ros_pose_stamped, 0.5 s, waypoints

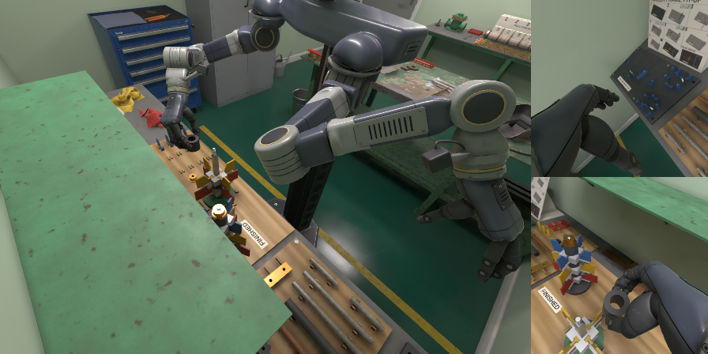R 460 14 301, -23 35 -91, 83 56 1, 33, tips 15 21 124, 24 69 126, 6 69 125, -10 42 56, -22 42 51. L 179 620 423, 0 0 -100, 2 -100 0, 96, tips 15 12 123, 21 -106 124, 4 -106 125, -13 -107 122, -28 -104 102. Base. Camera 584 617 791, -38 -56 -74, -87 50 7
right_pose: {position: {x: 0.4597, y: 0.0139, z: 0.3008}, orientation: {x: -0.455, y: -0.864, z: -0.103, w: 0.187}}
right_gripper: {position: 0.0331}
right_thumb: {thumb_x: 0.0152, thumb_y: 0.0205, thumb_z: 0.1244}
right_index: {index_x: 0.0244, index_y: 0.0685, index_z: 0.1257}
right_middle: {middle_x: 0.0063, middle_y: 0.0687, middle_z: 0.1253}
right_ring: {ring_x: -0.0101, ring_y: 0.0424, ring_z: 0.0560}
right_little: {little_x: -0.0220, little_y: 0.0419, little_z: 0.0506}
left_pose: {position: {x: 0.1791, y: 0.6198, z: 0.4230}, orientation: {x: 1.000, y: 0.010, z: -0.002, w: 0.001}}
left_gripper: {position: 0.0960}
left_thumb: {thumb_x: 0.0151, thumb_y: 0.0120, thumb_z: 0.1231}
left_index: {index_x: 0.0211, index_y: -0.1057, index_z: 0.1242}
left_middle: {middle_x: 0.0040, middle_y: -0.1062, middle_z: 0.1253}
left_ring: {ring_x: -0.0125, ring_y: -0.1069, ring_z: 0.1215}
left_little: {little_x: -0.0281, little_y: -0.1044, little_z: 0.1022}
base: {forward: 0.0000, left: 0.0000, turn_left: 0.000}

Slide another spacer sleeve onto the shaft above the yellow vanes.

right_pose: {position: {x: 0.4020, y: 0.0352, z: 0.3033}, orientation: {x: -0.278, y: -0.936, z: -0.059, w: 0.206}}
right_gripper: {position: 0.0182}
right_thumb: {thumb_x: 0.0164, thumb_y: 0.0379, thumb_z: 0.1206}
right_index: {index_x: 0.0230, index_y: 0.0599, index_z: 0.1236}
right_middle: {middle_x: 0.0061, middle_y: 0.0602, middle_z: 0.1229}
right_ring: {ring_x: -0.0106, ring_y: 0.0419, ring_z: 0.0566}
right_little: {little_x: -0.0214, little_y: 0.0415, little_z: 0.0508}
left_pose: {position: {x: 0.1788, y: 0.6201, z: 0.4229}, orientation: {x: 1.000, y: 0.010, z: -0.002, w: 0.001}}
base: {forward: 0.0001, left: 0.0000, turn_left: 0.000}
